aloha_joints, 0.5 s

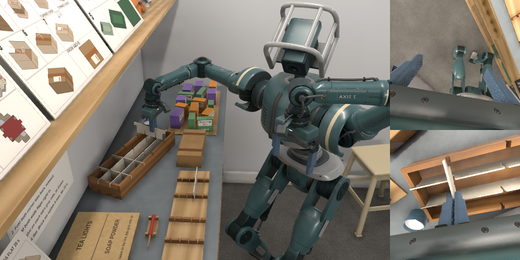R joints 78 93 -79 104 -94 88 -106, 359 -516 121, 4 -8 -100, 88 47 0, 2. L joints -14 134 41 114 137 -89 45, 340 241 342, 0 0 -100, 0 -100 0, 110. Torso joints 333. Base. Camera 1071 782 943, -51 -70 -49, -80 60 -3
[-0.241, 2.336, 0.712, 1.990, 2.385, -1.550, 0.787, 1.00, 1.366, 1.628, -1.374, 1.823, -1.644, 1.535, -1.858, 0.02, 0.333, 0.000, 0.000, 0.000]

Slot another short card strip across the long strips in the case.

[-0.241, 2.337, 0.712, 1.990, 2.385, -1.550, 0.787, 1.00, 1.347, 1.623, -1.388, 1.823, -1.652, 1.504, -1.851, 0.00, 0.333, 0.000, 0.000, 0.000]
